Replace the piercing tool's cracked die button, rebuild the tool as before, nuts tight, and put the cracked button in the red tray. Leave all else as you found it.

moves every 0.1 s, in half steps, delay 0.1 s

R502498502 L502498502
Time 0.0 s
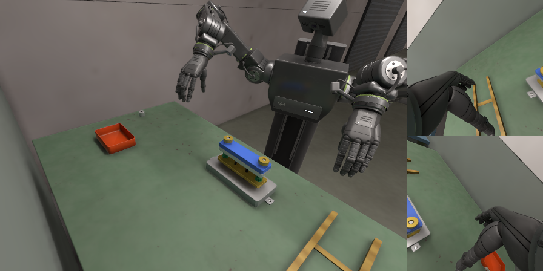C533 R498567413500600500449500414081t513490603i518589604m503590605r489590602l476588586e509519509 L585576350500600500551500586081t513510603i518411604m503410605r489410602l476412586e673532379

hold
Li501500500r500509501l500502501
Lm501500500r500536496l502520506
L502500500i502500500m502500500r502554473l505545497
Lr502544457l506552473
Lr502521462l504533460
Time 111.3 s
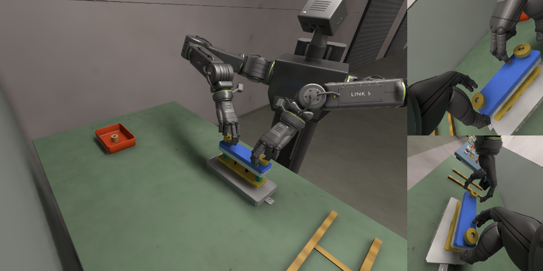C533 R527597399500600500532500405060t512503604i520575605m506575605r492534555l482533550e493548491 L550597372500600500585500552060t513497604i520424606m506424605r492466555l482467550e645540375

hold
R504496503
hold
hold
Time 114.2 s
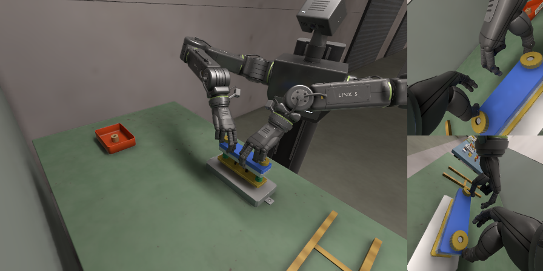C533 R524598394500600500532500405057t511506604i520575605m506575605r492534555l482533550e494549487 L543598372500600500586500551030t509466599i520424606m506424605r492466555l482467550e639539376

Lt510548504
R502500498t502500500 L513514498t505543499
Lt495510500
Rt501500500 Lt490492502
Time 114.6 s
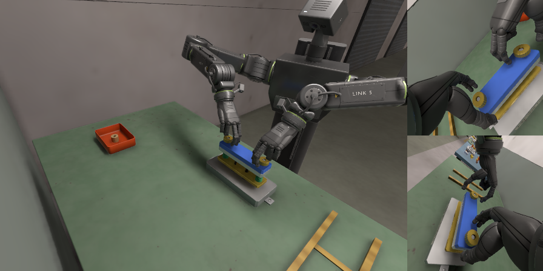C533 R527597399499600500532500405060t512503604i520575605m506575605r492534555l482533550e493549490 L551597372499600500585500552070t524507603i520424606m506424605r492466555l482467550e645539375

Lt490486503
Lt494491501
hold
R502500500t500505500i500497500m500496500 Lt499498500i500502500m500504500
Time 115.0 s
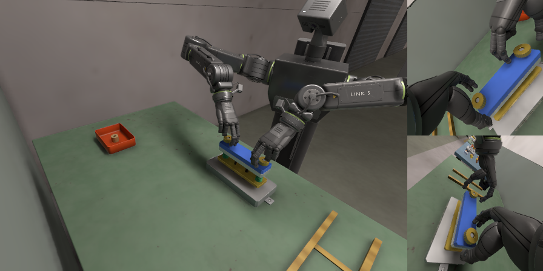C533 R526597399500600500532500405060t512503604i520575605m506575605r492534555l482533550e493549491 L550598372500600500585500552063t514500605i520424606m506424605r492466555l482467550e645539375

R498504500t500510500i500491500m500490500 L498502500t500494500i500507500m500509500
R496504501t500513500i500488500m500488500 L496502501t500489500i500510500m500512500
Rt500512500i500488500m500488500 Lt500489500i500510500m500512500
Rt500510500i500488500m500488500 Lt500490500i500511500m500513500
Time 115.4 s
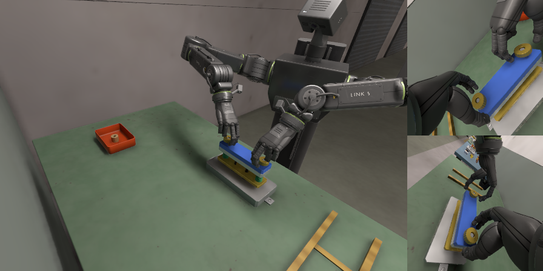C533 R526598399500600500532500405047t512510604i520570605m506569605r492534555l482533550e493549491 L550598372500600500585500552053t513495605i520429606m506430606r492466555l482467550e644539375

Rt500509500i500487500m500488500 Lt500490500i500513500m500513500
R502500500t500510500i500496500m500488500 Lt500490500i500514500m500512500
R502500502t500502500i499496499m500498499 Lt500496499i500506499m500502499
Rt501514496i498491497m499494496r500500499l500500499 Lt500487497i499505498m499508496r500500499l500500499
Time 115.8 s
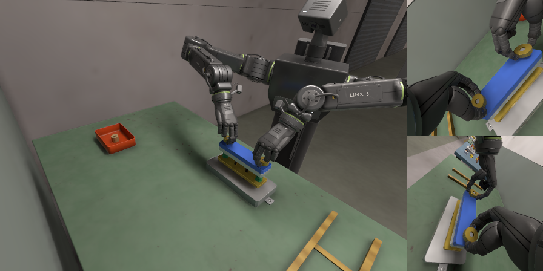C533 R526598398500600500532500405025t512520605i521559607m506556607r492534555l482533550e493549491 L549598372500600500585500552026t513483605i520444606m506444607r492466555l482467550e644539375

Rt503525490i498485495m499488493r500500497l500500498 Lt501475491i498510495m499513492r500500497l500500498
R502500502500508500500t504531487i497481494m499484493 L502500502500508500500t503468488i498514494m499517492l501500498
R502500502500532500500l501500498 L502500502500532500500l501500498
R502498502500558500500i497480493m499484493r500500498l501500498 L502498502500560500500t502469488i498515495m499518492r500500498l501500498
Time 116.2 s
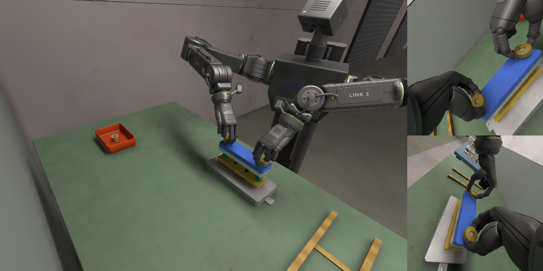C533 R526598399500600500531500405023t513522604i520559606m505556605r492534553l482533548e493549491 L549598372500600500586500551024t514481604i520445605m506445605r492466553l482467549e644539375

R502498502500578502500t504530487r500500498e512464488 L502498500500578502500t499477493i498511497m499514495r500500498
R502498502500576502500t506530487i498480494m499483493r500500498l500500498 L502498500500576502500t498475492i497512497m499515494r500500498l500500498
R500498502498554500500 L502498502500552502500t496472490i497514495m498516493r500500498l500500498
Rt511530487r500500498l500500498 L502498502500528502500t495469488i497516494m499517492r500500498
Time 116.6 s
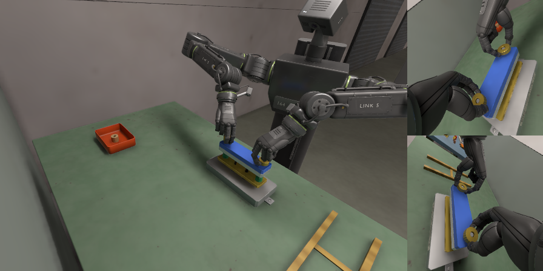C533 R526598399499600501495501400021t507523604i521557605m505555605r492533551l483533546e495545490 L550598372500600500599500517023t519481604i520445605m505446605r492466551l483467546e647546372

R500498502500510500500 Li498517494r500500498l500500498
Rt514530487r500501498l500501498 Lt494469488r500499498
Lt493469487l500499499
hold
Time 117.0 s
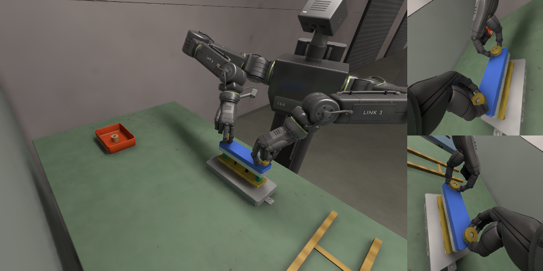C533 R526598399500600500483500401020t506523604i523556606m505555605r492534549l482533544e495544489 L549598372499600500600501505022t519481604i520445605m504447605r492466549l482467544e648548371

R502498502500514500500t514531486i494482493r499501499l500501499 L501498504500514500500t492468487r499499499l500499499
R502498502500532500500 L501498504500534500500
R502498502500548500500t515531486i495481493 L501498504500550500500t491469487l500499499
R502498502500556500500 L501498504500558500500e481536494
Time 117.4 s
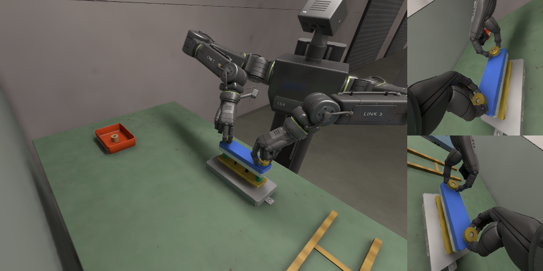C533 R526598399500600501477500403021t508522604i521557606m505554605r492535548l482534543e495543488 L549598372500600500600500499022t518481604i520445605m504447605r491465547l482466543e647550371

R502498502500558500500 L501498504500548500500
R502498500500558502500t516532486m499487494r500501499e520476455 Lt491468487r500499499
R502498500500546502500
hold
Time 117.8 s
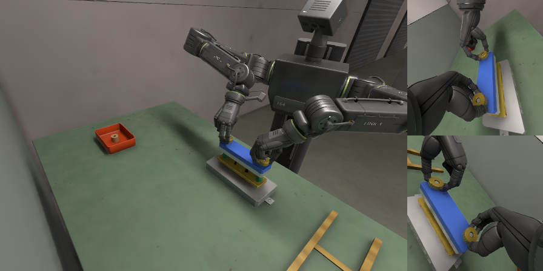C533 R526598399500600501448501415020t507522604i522556606m505554605r491535547l482535543e498540482 L549598372500600500596500472022t517481604i520445605m504448605r491464547l482465543e645554370

R502498500500514500500t518532485 Lt490468487i498516494m501515493
Ri495481493m500490496
Lt489468486
Ri496480492m500493497
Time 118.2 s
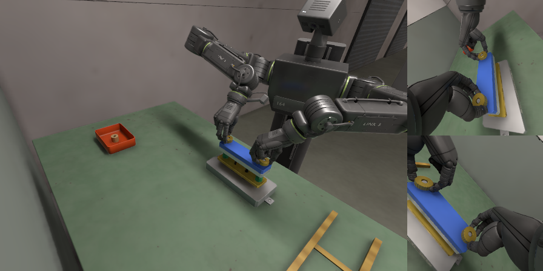C533 R525598399500600501437500422018t509523604i521556606m504550603r491536547l482535543e499539480 L549598372500600500596500471023t516482605i520446605m505447605r491464547l482465543e645555370

Rt512522493i499487496m500496498 Lt495478493i499510497m500509496
Rt503505499i501497499m500499499 Lt501494499i500502499m500502499
Rt500499500i501501500m500501500 L504496503t503500500i500499500m500499500
Rt500499500i500502500m500502500 L506498503t502501500i499498500m500498500
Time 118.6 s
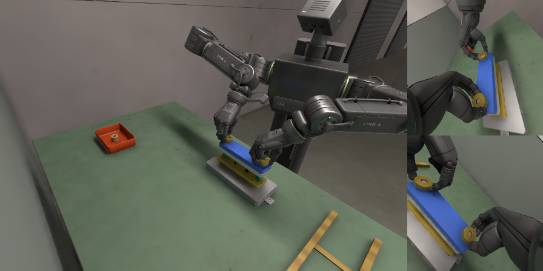C533 R525598399500600501437500422019t508522604i519556606m504550603r491536547l482535543e499539480 L549598372500600500596500471024t514483604i520446605m506447605r491464547l482465543e645555370

Rt502499500i500502500m500502500 Lt501501500i499498500m500498500
Rt502499500i500503500m500503500 Lt501501500i500498500m500498500
R506498499t504494500i500506500m500508501r500500501l500500501 Lt500504500i500494500m500492500r500500501l500500501
R508498499t505489500i500510500m501517501r500498505l500499504e505492495 L504500501t498508500i500489500m500485499r500502505l501503503
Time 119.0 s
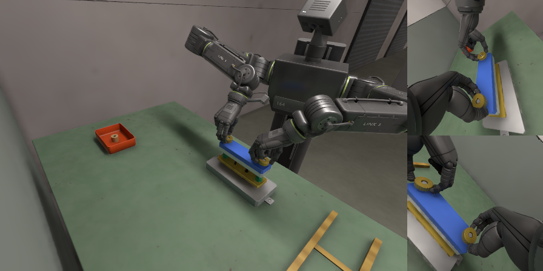C533 R525598399500600500437500423023t507519604i520558606m504552604r491536547l482535543e499538480 L549598372500600500596500471029t516485605i520443605m505444606r491464547l482465543e645555370

R508498501500488500500t506485500i500512500m501520501r500499504e503488505 L506498503500490500500t498509500i500487500m500484499r500501504l500501504
R506498503500452500500t503491500i500508499m501512500l500499502e490504531 L504498503500464500500t498505500m500491500r500501506l501502503
R504498503502416500500t501497500r500500502l501498503 L504498503500436500500t498502500m500497500l500500504
R501498504500390500500i500501500l501499503 L501498504500416500500r500501504
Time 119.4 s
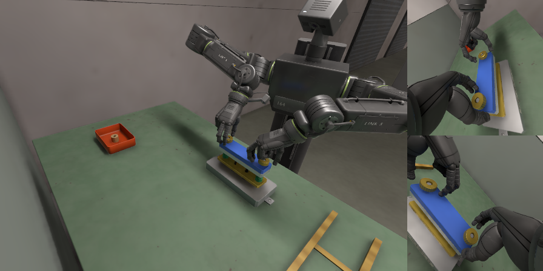C533 R526598399500600501443501418053t513506604i520571606m505572605r492534551l482534546e499537481 L550598372500600500597500477052t514493605i520430605m505428605r491465551l482467546e646553370

R500498502498392500500l501499502 L501498504500418502500r500500502
R498498500496426499500r500500502l500500501 L502498502500442502500r500500501l500500501
R500498500498462500500l500500501 L502498500
Rm500500501r500500502 Ll501500501
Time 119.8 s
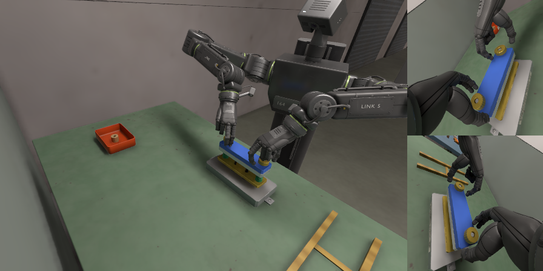C533 R526598399499600501497501400053t513507604i520572605m505572605r492534553l482532549e495544490 L550598373500600500598500520053t513494605i520429605m505428605r491466555l482467549e647544373

hold
Rr500500501
hold
hold
hold
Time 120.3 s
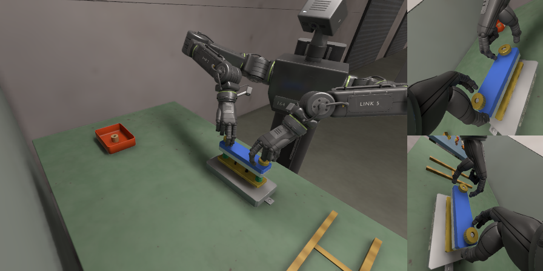C533 R526598399499600501503501400053t513507604i520572605m505572606r492534555l482532550e495544490 L550598372499600500597501525053t513494605i520429605m505428605r491466555l482467550e647543373

R500500500 L500500500
hold
R500500500
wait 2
R504498501t500502501m500499500
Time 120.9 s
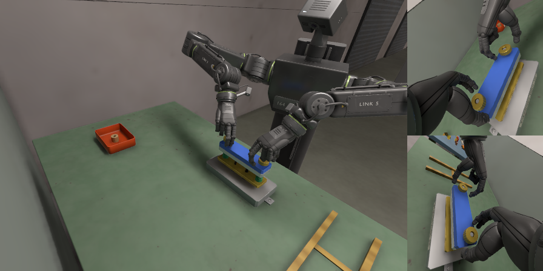C533 R526598399500600501503501400053t513507604i520572605m505572606r492534555l482532550e495545490 L550598372499600500597501525053t513494605i520429605m505428605r491466555l482467550e647543373

R506498501t500508501i500494500m500493500 L504498501
Rt500512500i500489500m500488500
Rt500511500i500488500m500488500
Rt500510500i500488500m500487500
Rt500511500i500487500m500487500
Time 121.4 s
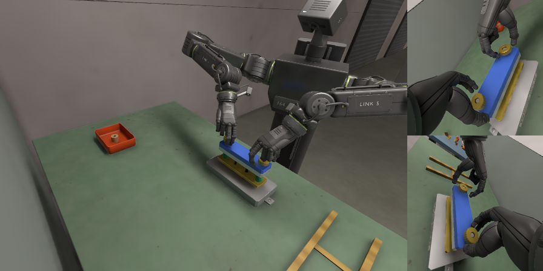C533 R526598399499600501503501400033t513517605i520562606m505562606r492534555l482532550e495544490 L550598372499600500597501525053t513494605i520429605m505428605r491466555l482467550e647543373

Rt500504500i500492500m500496500
R502498502500504500500t501512496i499495497m500495496r500500499l500501499e503494496 L504500503500504500500
R504500503500528500500t502525490i498490495m499490493r500500498l501501498e505484493 L504498503500528500500
R504498503500554500500t504533486i497485494m499485492 L502498502500554500500
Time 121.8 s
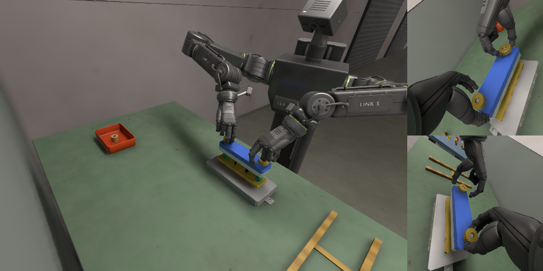C533 R526598398500600501502501400025t513519605i521557606m505557606r492534555l482532549e495544490 L550598372499600500597500524053t513494605i520429605m505428605r491466555l482467550e647543373

R502498502500574500500t504530487r500500498l501500498 L502500500500576500500
R500496500500578502500t506530488i497482495m500483493r500500498l500500498 L502500500500578500500
R500496500498558502500t509530488r500500498e516474466 L502500500502558502500
R500496502498534502500r500500498l500500498 L502498502500532502500
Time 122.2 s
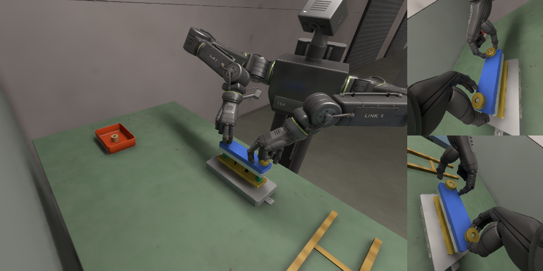C533 R527598399500600501473501404023t508522604i520557605m505557605r492534553l483533547e497541486 L550598372500600500600500495053t513494605i520429605m505428605r491466555l482467550e647551371

Rt514531487i498485495r500500498
hold
Rt516531487m498483493r500500498l500501498
hold
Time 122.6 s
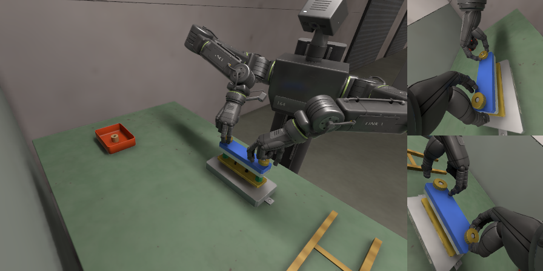C533 R527598398500600500455500411022t505522604i521555605m506557605r492534550l482533545e498538483 L550598372499600501597501475053t513494605i520429605m505428605r491466555l482467550e646554370

Rt517531486i496485494r500501498
hold
Rt516531486i496483493l500501499
hold
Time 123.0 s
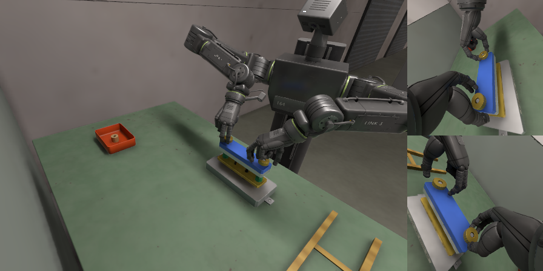C533 R526598399500600500455500411021t508522604i521557605m504555605r492535548l482535543e498538484 L550598372499600500597501475053t513494605i520429605m505428605r491466555l482467550e646554370

hold
Rt516531486m500486494r499501499
hold
hold
hold
Rt517532486i496482494
hold
hold
hold
Rt517532485i497481493
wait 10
Rt517532485i496480492
hold
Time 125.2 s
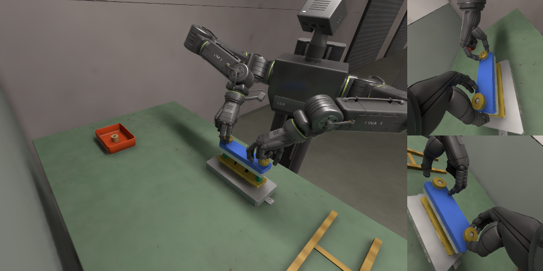C533 R526598399500600500455500411021t510522604i521557605m505554605r491536547l482535543e498538484 L550598372500600500597501475053t513494605i520429605m505428605r491466555l482467550e646554370

hold
Ri498481493m500487494
hold
hold
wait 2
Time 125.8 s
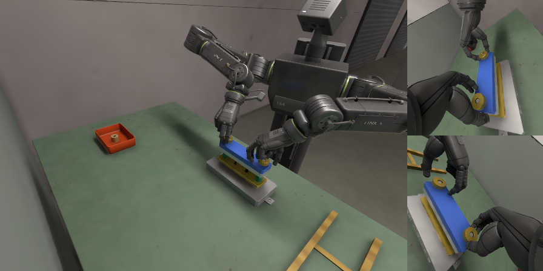C533 R526598399499600500455500411022t511521604i519557605m505554605r491536547l482535543e498538484 L550598372500600500597501475053t513494605i520429605m505428605r491466555l482467550e646554370

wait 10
R504498501500500500500
hold
hold
hold
Rt513528488i498483494m499489495 Lt500502500i500498500m500498500
Rt507512497i499493498m500495498 Lt500507500i500492500m500493500
Rt500499500i500501500m500501500 Lt500508500i500491500m500492500
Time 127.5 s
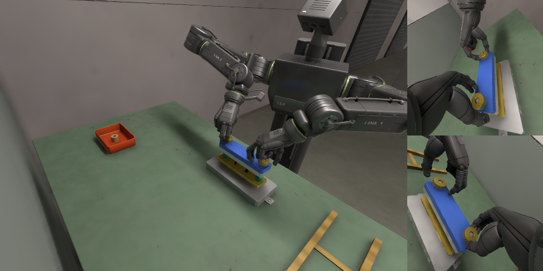C533 R526598399500600500456500410022t511521604i519558605m505554605r491536547l482535543e498539484 L550598372500600500597501475053t513494605i520428605m505428605r491466555l482467550e646554370

Rt500499500
Rt501499500i499502500m500502500
R504496501t502498500i499502500m500502500 L502496500
R504478501500502500500t502496500i500504500m500504500 L502480502
